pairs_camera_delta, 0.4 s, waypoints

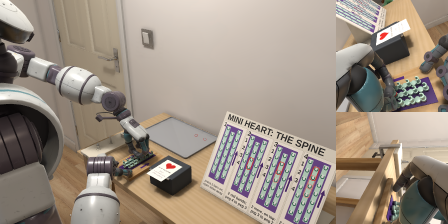R -189 227 1388, 55 28 79, -71 -34 61, 44, tips 13 15 151, 21 103 153, 8 55 93. L -121 185 1436, 6 93 37, -84 -15 52, 0, tips 23 -51 132, 29 -64 135, 9 -56 79. Camera 832, -5 -90 -44

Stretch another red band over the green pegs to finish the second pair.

R: position x=+2 y=+14 z=+7 rotation rx=-1.9 ry=-0.1 rz=+0.2 grip=-2 thumb thumb_x=+11 thumb_y=+0 thumb_z=+1 index index_x=+6 index_y=-4 index_z=+1 middle middle_x=+0 middle_y=+0 middle_z=+0 | L: position x=-2 y=+1 z=+4 rotation rx=-0.1 ry=+0.0 rz=+0.1 grip=+1 thumb thumb_x=+4 thumb_y=-16 thumb_z=-9 index index_x=+3 index_y=+16 index_z=-11 middle middle_x=+0 middle_y=+0 middle_z=+0
